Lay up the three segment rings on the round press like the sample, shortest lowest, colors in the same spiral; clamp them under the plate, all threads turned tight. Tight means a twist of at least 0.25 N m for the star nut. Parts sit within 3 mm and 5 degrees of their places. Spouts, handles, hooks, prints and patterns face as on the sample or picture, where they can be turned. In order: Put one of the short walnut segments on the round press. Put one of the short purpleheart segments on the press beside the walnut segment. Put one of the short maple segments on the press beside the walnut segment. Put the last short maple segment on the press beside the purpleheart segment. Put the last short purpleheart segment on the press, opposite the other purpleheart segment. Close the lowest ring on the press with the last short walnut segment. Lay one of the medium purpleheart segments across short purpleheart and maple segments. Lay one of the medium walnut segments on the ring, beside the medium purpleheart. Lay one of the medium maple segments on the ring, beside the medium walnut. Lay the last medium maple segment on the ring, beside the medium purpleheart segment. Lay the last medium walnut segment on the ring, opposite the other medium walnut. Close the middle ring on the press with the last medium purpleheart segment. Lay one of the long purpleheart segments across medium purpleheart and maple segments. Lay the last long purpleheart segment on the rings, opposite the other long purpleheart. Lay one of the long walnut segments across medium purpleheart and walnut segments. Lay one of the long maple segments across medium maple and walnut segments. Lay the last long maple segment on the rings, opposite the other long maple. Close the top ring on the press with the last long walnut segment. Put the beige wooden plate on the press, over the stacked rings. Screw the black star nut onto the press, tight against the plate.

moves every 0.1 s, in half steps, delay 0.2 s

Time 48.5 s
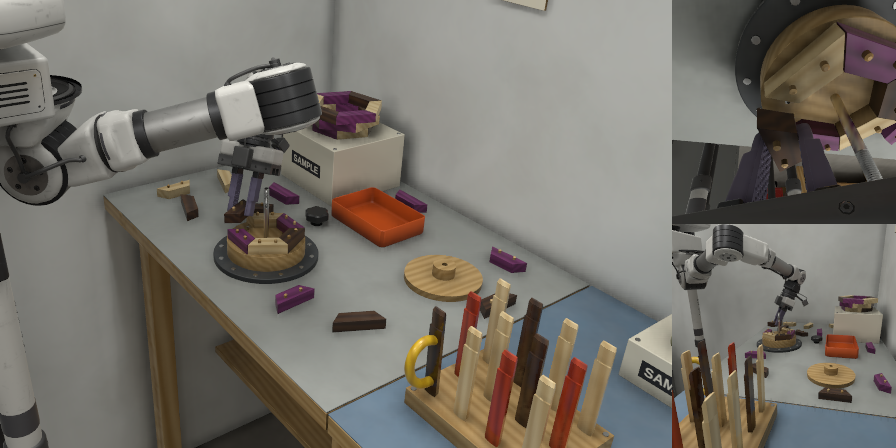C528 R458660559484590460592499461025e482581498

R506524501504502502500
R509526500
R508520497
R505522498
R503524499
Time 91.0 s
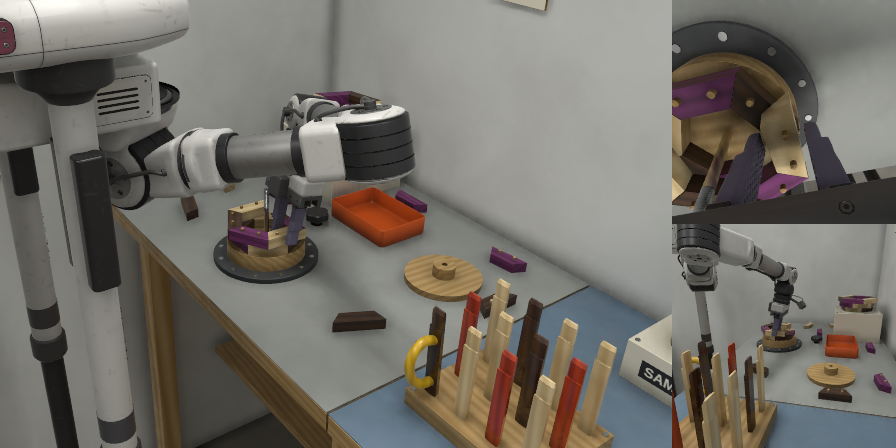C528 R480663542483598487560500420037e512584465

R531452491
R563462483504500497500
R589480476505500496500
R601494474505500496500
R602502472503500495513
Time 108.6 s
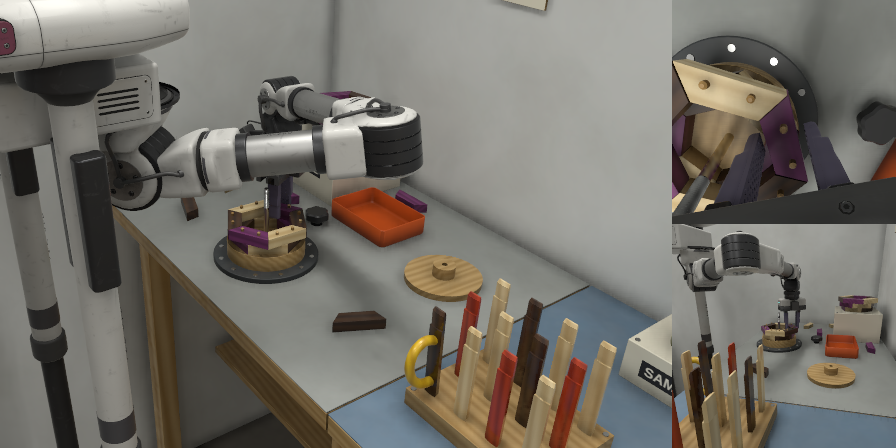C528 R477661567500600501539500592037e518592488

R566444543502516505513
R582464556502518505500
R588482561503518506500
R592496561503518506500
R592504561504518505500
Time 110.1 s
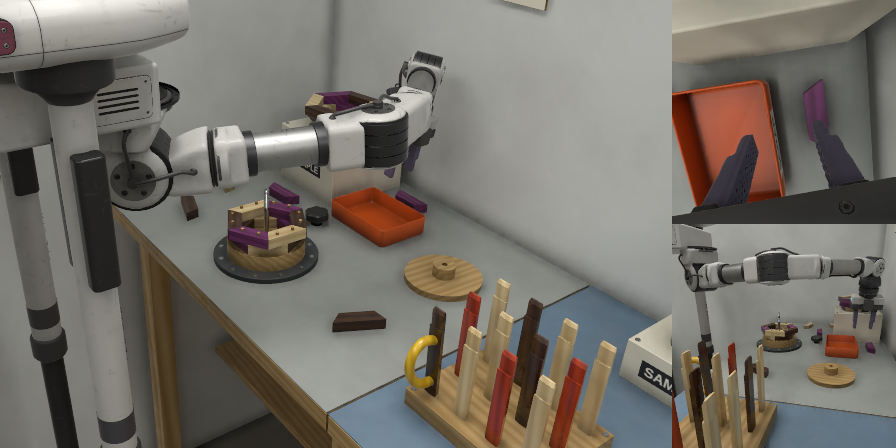C528 R539657610487598514576501565050e517600515

R515534510
hold
hold
hold
R499526502
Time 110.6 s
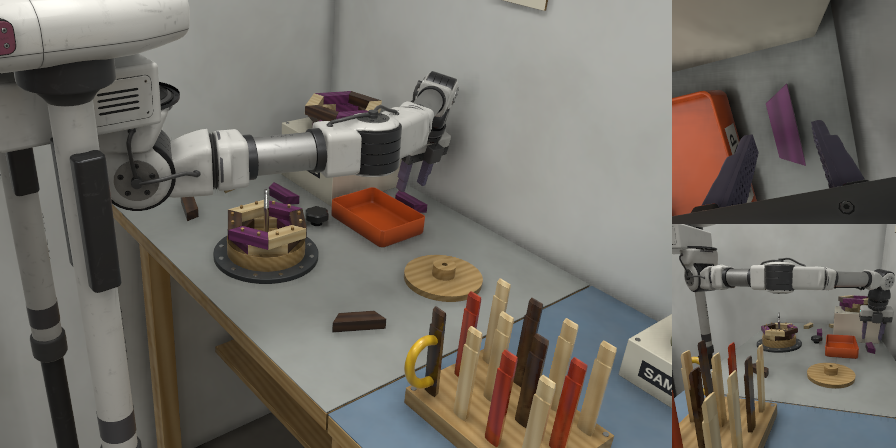C528 R545665614487598518580500560050e515607522

R499550502501498498500
R497554501
R498540499
R498522499
R500508500
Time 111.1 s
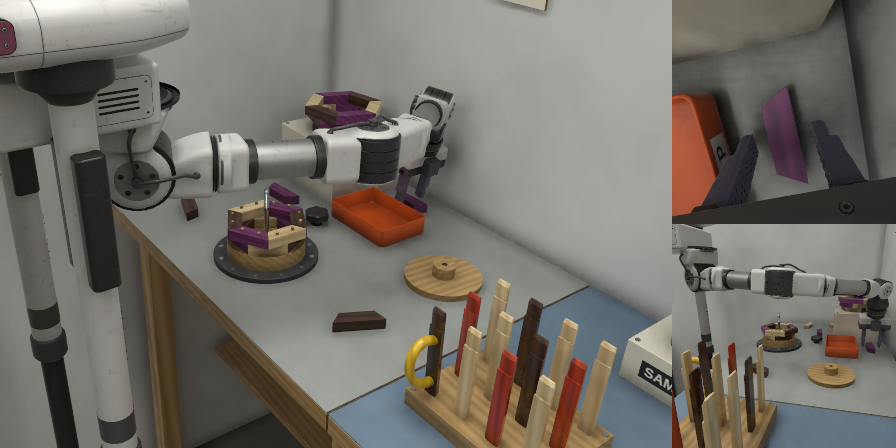C528 R545674614488598518579499561050e515611522

hold
R500500500500500500460
R500500500502500501460
R500500500502500501460
R500500500500500500500
R500500500500500500460
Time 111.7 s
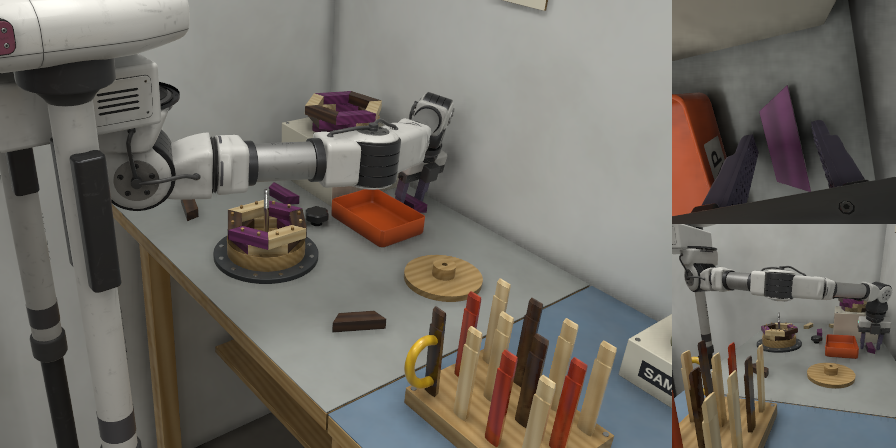C528 R545676614488598518579499561050e515612522

R502500501500500500466
hold
R500500500
R498494499
R498468499
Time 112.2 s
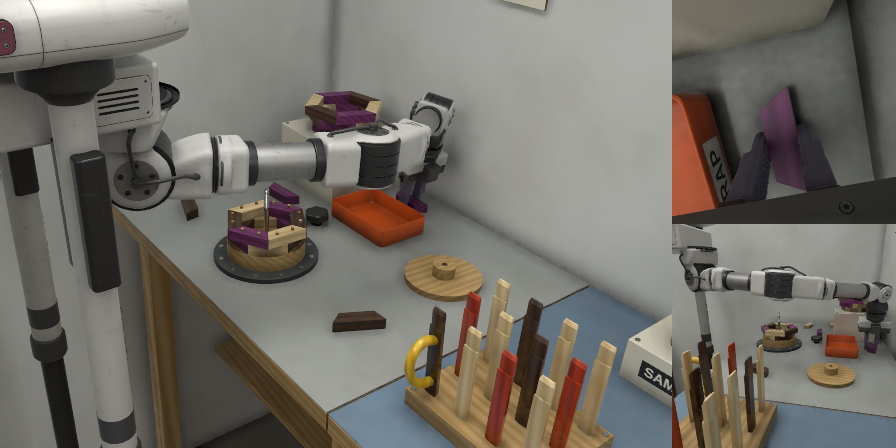C528 R545676614488598518579499561025e515612522

R496436498
R485414490500498500500
R469408482500494500500
R450418470499482502500
R434432462499470502500
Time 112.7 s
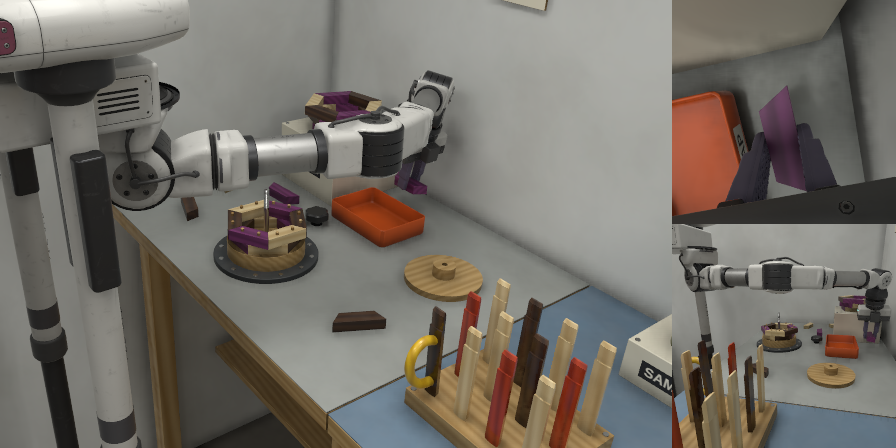C528 R543662613488598518579498562025e516606520

R422448455499464502500
R415462451499464502500
R411474450499464502500
R409484449499464502500
R408490448501464503500
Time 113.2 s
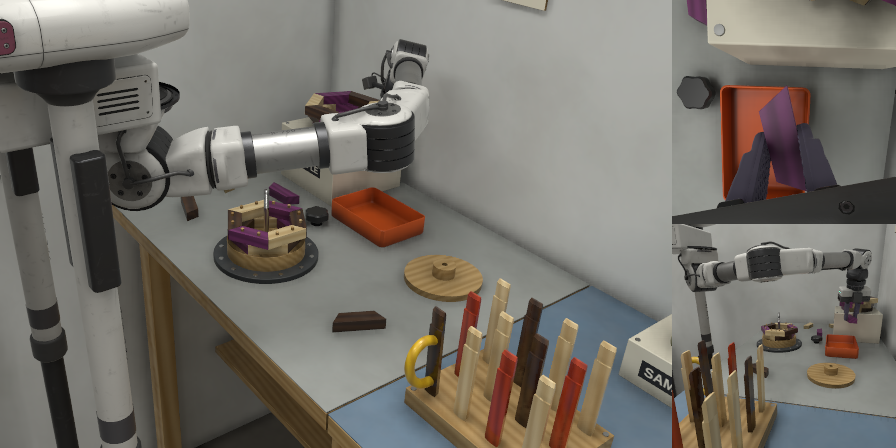C528 R523648602484598514559499581025e518598507

R406496447501462503500
R406500447499462502500
R408504448499464502500
R408508448499464502500
R408510448499464502500
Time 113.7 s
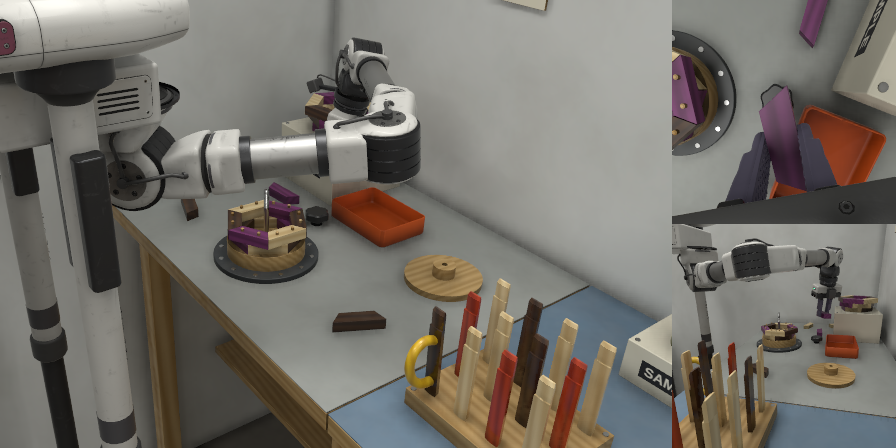C528 R499646588480598507529499596025e519597495

R409512449499464502500
R413516451499464502500
R424520456499468502500
R438520463499474502500
R465512480499486502500
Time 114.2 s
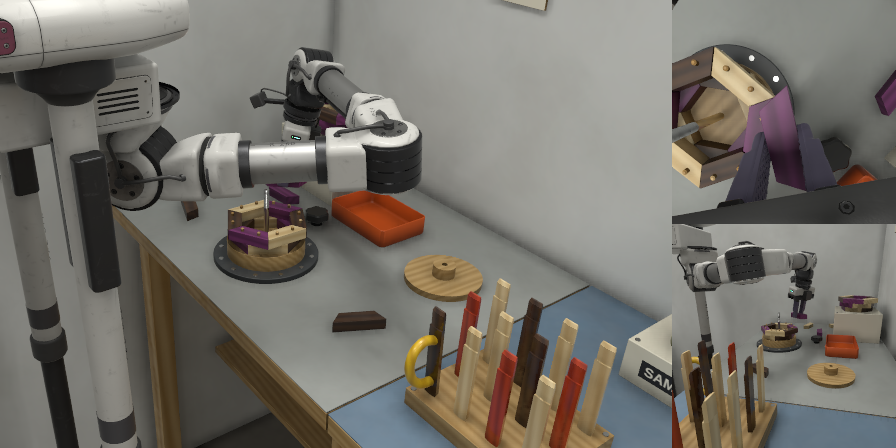C528 R475650574478598500497500600025e519598490

R488504494
hold
hold
R499510502501498498500
R497520501
R498528499
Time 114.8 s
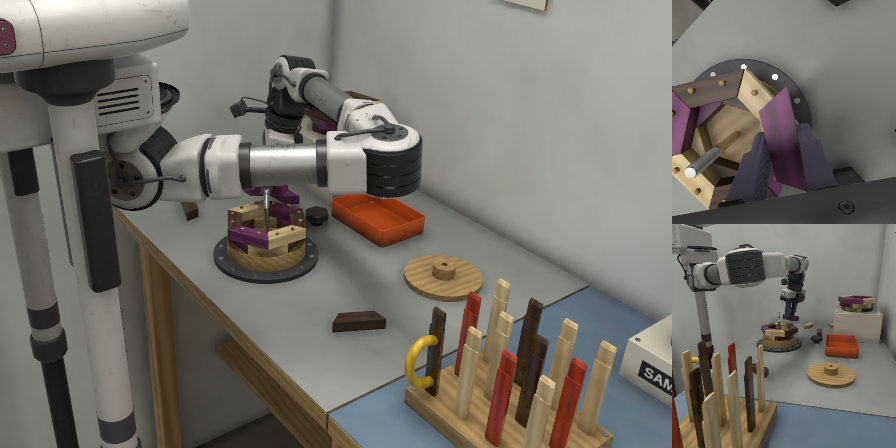C528 R469652570478597497488500599025e519600490

R500528500
R500518500
hold
hold
R500500500
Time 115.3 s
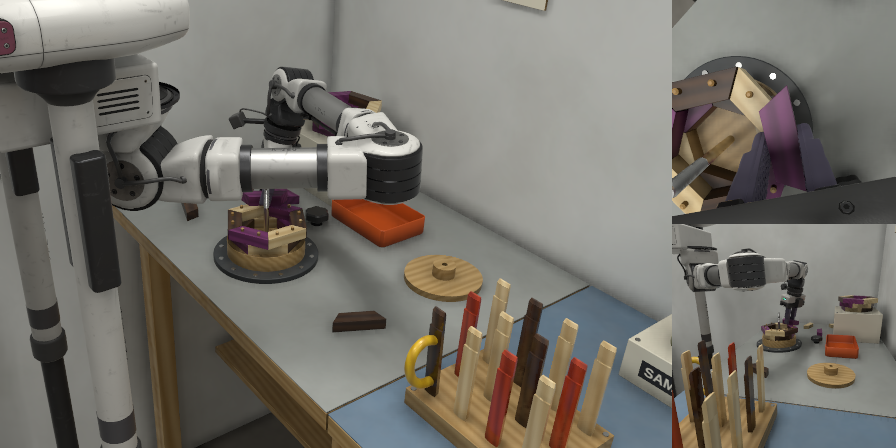C528 R469657570478598497488500599025e520603491

hold
hold
hold
R500500500500500500512
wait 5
R502492501501502498500
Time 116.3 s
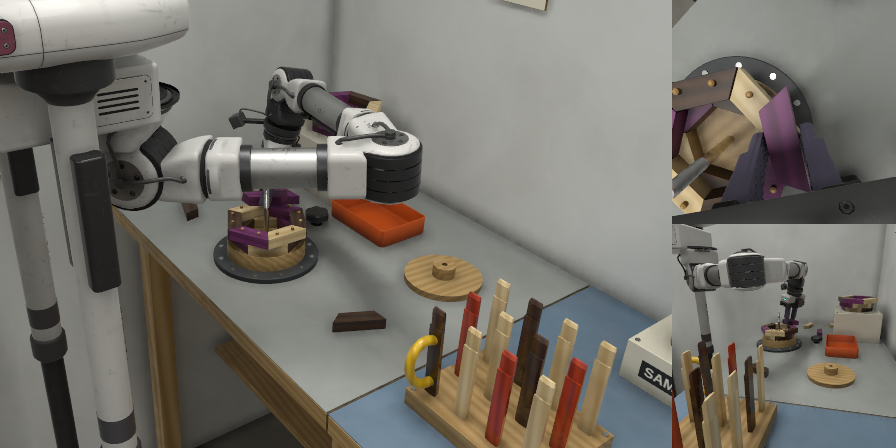C528 R468657570478598497488500599037e520602491

R503468504500508496500
R503454513500514491500
R503464533501522485500
R506484553500528482500
R509500561499532479500
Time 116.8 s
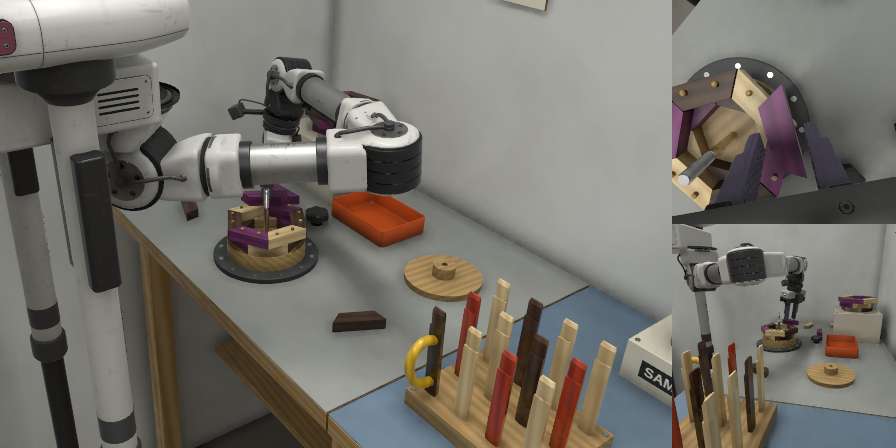C528 R469652571481598499493500600037e519598492

R508510558498532478500
R506516557497530480500
R506520557497530480513
R509522556497530480500
R508522554495530479500
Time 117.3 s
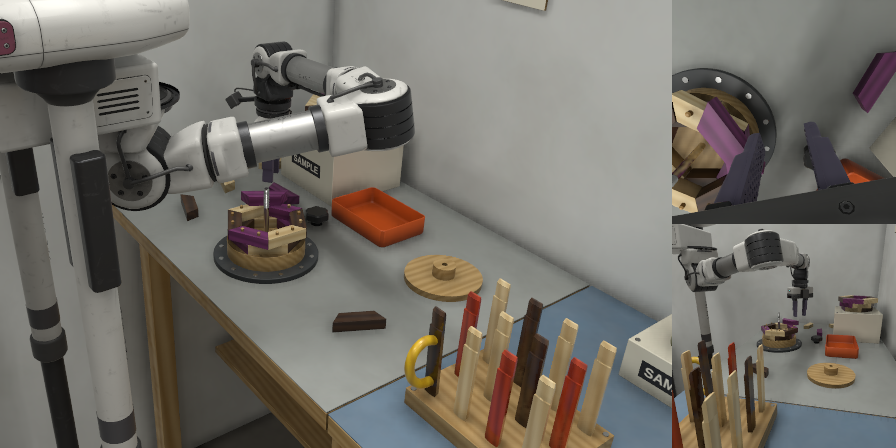C528 R471652586499600499520501598037e516588509

R507522551494532481500
R506524553492532480500
R507524551491530482500
R506524550490530481500
R504524549489530483500
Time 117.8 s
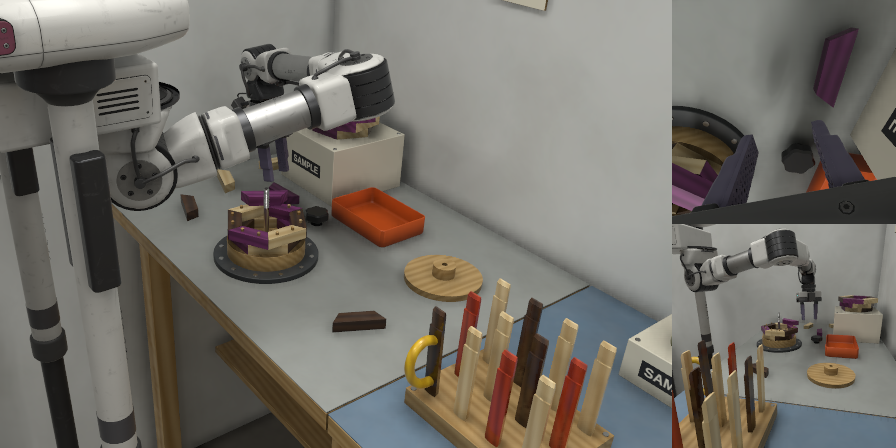C528 R473658601516598491548500588050e509585530

R504526549489530483500
R505526547488530485500
R504522540489526487500
R501512523495514493500
hold
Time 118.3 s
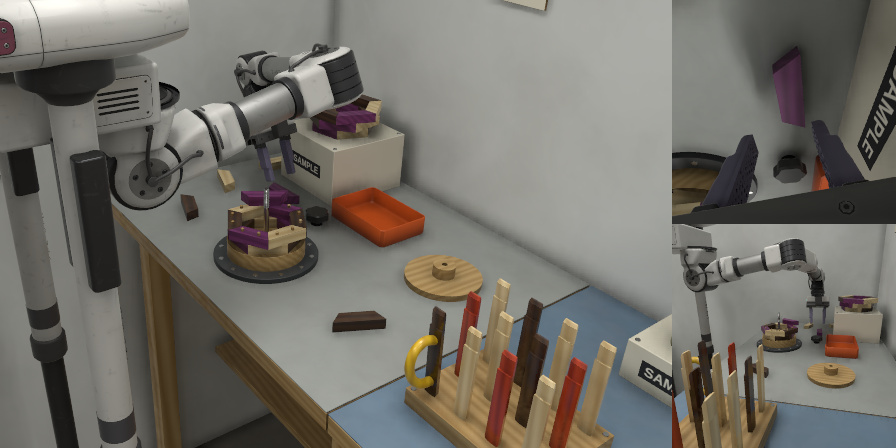C528 R475664614526593475570500571050e497589550

hold
hold
R500526500500498500500
R501550498
R501554498
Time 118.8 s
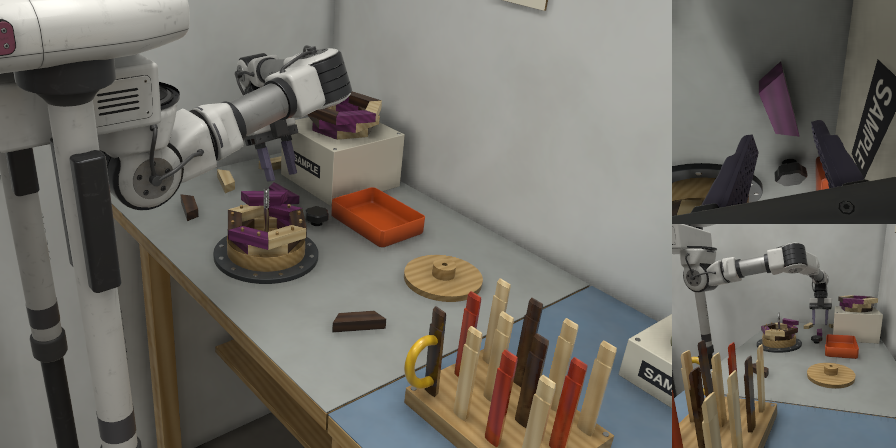C528 R475665617527592471575499566050e494591554

R498540499
R498522499
hold
hold
R500500500500500500460
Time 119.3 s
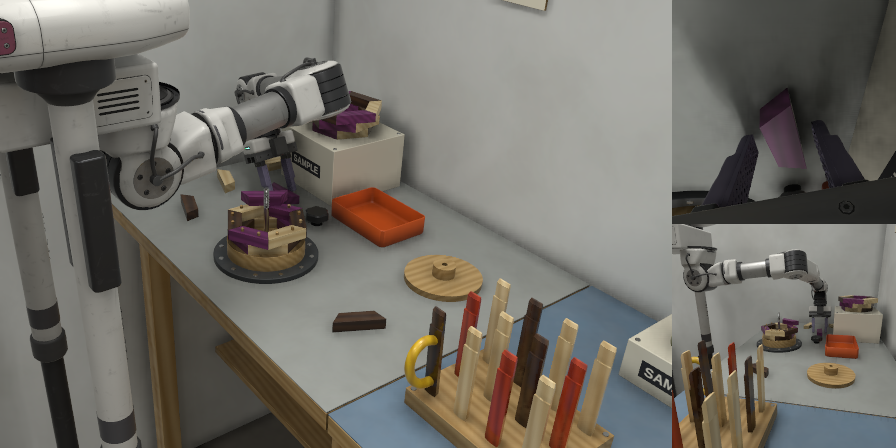C528 R475676617527592471574499567050e494597556

R500500500500500500460
R500500500500500500460
hold
R500500500500500500460
R500500500500500500469
hold
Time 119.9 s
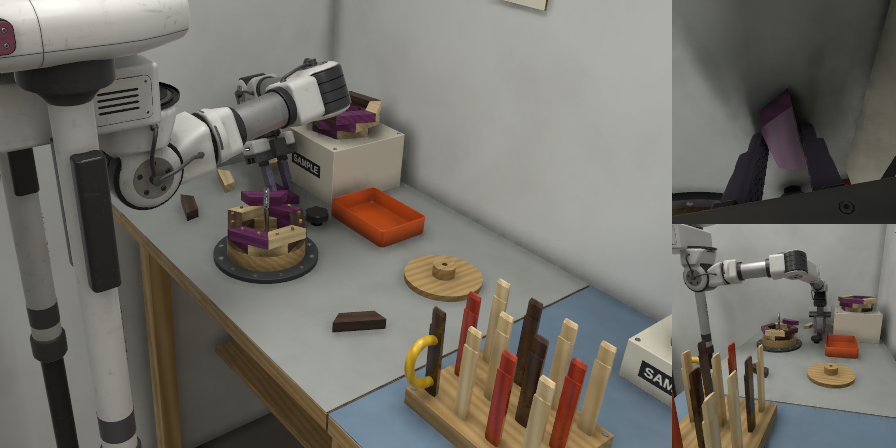C528 R475676617527592471574499567026e494597556

hold
R500494500
R499472497500508500500
R499446493500518500500
R500434482500528500500
R500434470500536500500
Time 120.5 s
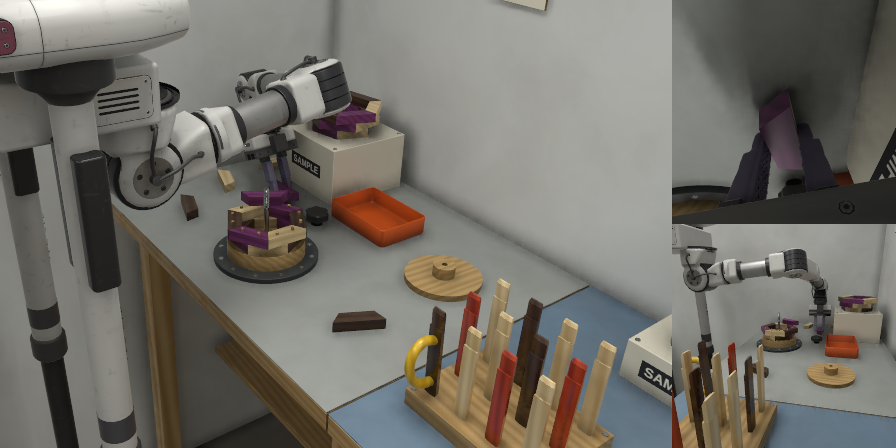C528 R475672616526592470577499564025e494596555

R499440463500538500500
R500444457498538499500
R498448452497538501500
R499448450499538502500
R500452448500538500500
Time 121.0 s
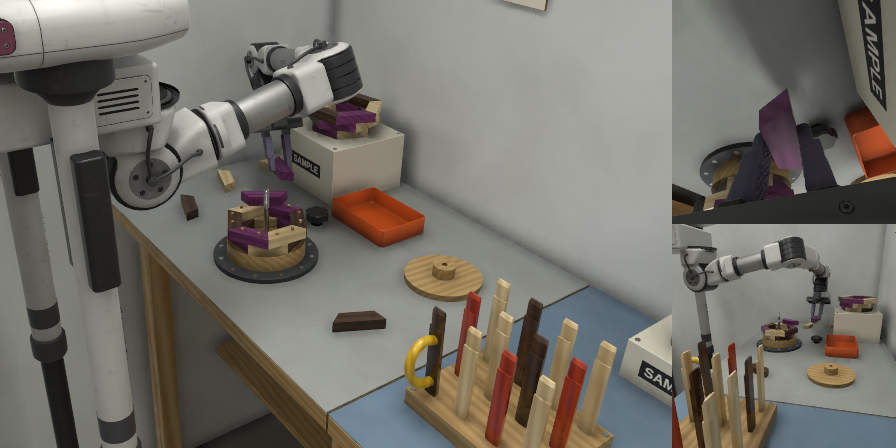C528 R474656607515592463593499536025e498587548

R499454445500538500500
R500458444500538500500
R498458443500538500500
R499460441498538499500
R499462441497538501500
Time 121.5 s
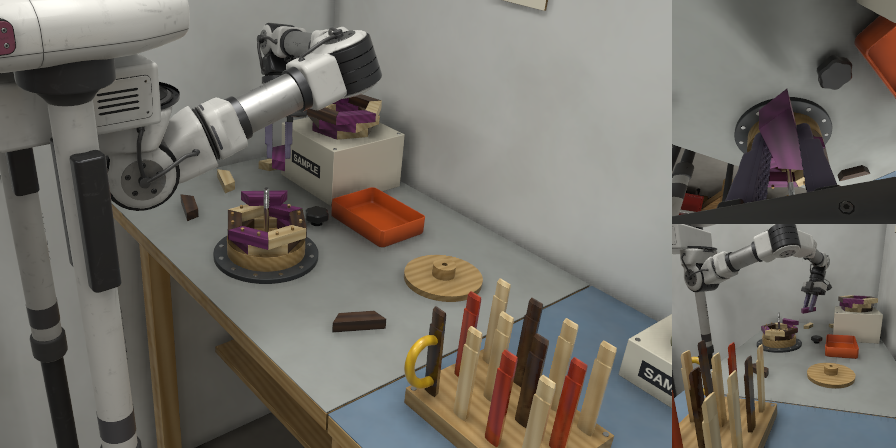C528 R474644593501592461600499502025e504579535

R499464441499538502500
R500466439500538500500e521488425
R501468437500538500500e522500423
R501470437500538500500e516496421
R499474436500538500500e513496419
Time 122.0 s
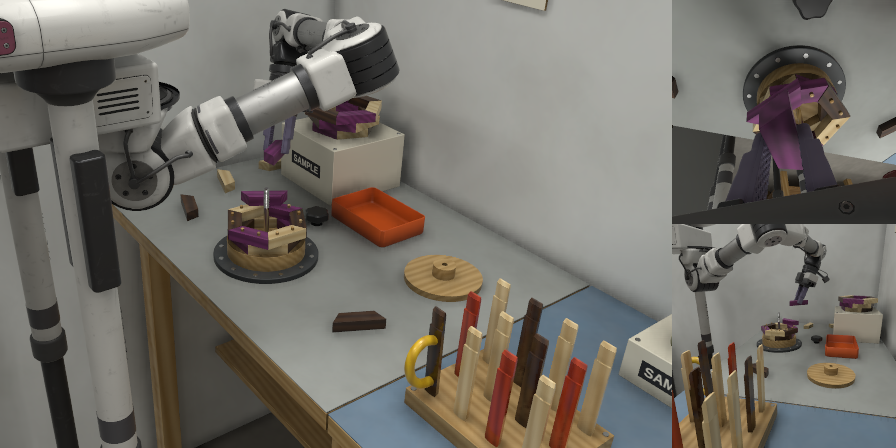C528 R473634577488592462594499467025e509572516

R499476436499538502500e514508417
R500480435499538502500e509510412
R501486433500538500500
R501492433500538500500e496502408
R500500435500538500500e499526410
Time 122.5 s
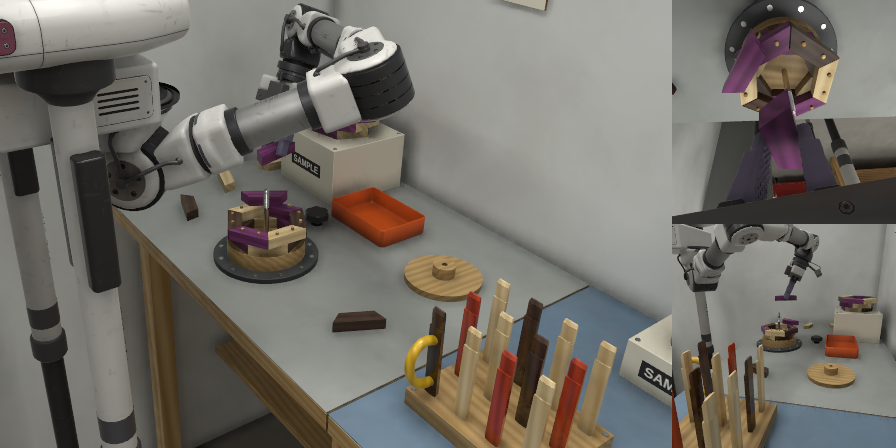C528 R473628559475592469577499436025e513572494

R501514437499536502500e497532411
R502526440499536502500e487522412
R499540450498538499500e482514417
R498552461498538499500
R500560473500538500500
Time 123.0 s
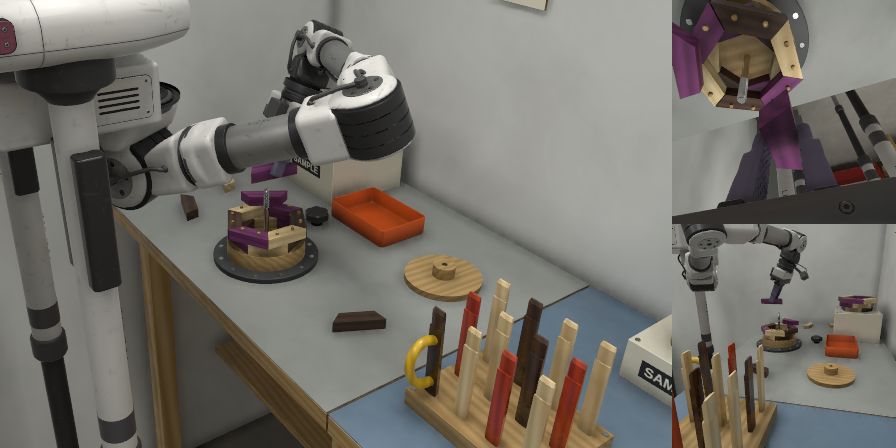C528 R473632543466592479550499414025e511576469

R502566483500538500500
R500566491500536500500
R499560497500532500500
R499538502500520500500
hold
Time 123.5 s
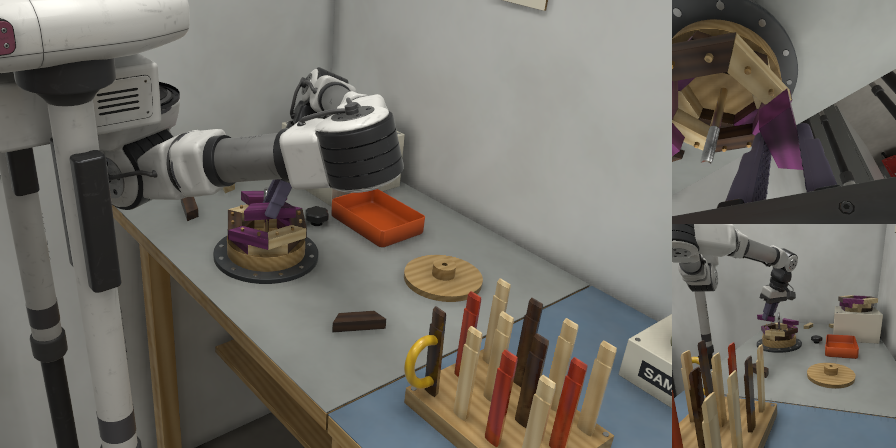C528 R473648537461592491518498402025e507581455

R500500500
R500498500501500498500
hold
R500502500
R500510500502500501500
